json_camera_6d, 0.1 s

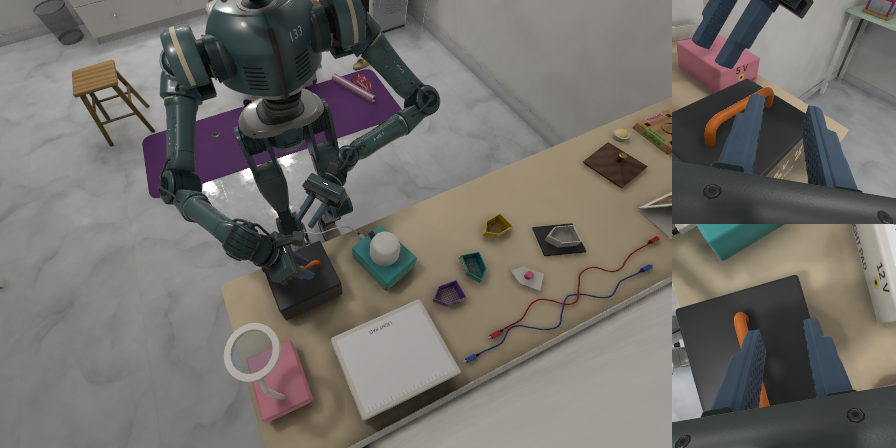R -73 110 841, 55 36 75, 33 73 -59, 30. L -79 -10 901, -51 82 -24, -84 -43 32, 30. Base. Camera 962, -6 -51 -86
{"right": {"position": [-0.073, 0.110, 0.841], "rotation": [0.763, -0.579, -0.288, 0.332, 0.734, -0.593], "gripper": 0.030}, "left": {"position": [-0.079, -0.010, 0.901], "rotation": [-0.156, -0.369, -0.916, -0.843, -0.434, 0.318], "gripper": 0.030}, "base": [0.000, 0.000, 0.000]}

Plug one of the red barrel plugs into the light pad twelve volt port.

{"right": {"position": [-0.072, 0.110, 0.841], "rotation": [0.763, -0.578, -0.288, 0.333, 0.734, -0.593], "gripper": 0.030}, "left": {"position": [-0.079, -0.010, 0.901], "rotation": [-0.156, -0.369, -0.916, -0.843, -0.434, 0.318], "gripper": 0.030}, "base": [0.018, 0.026, 0.006]}
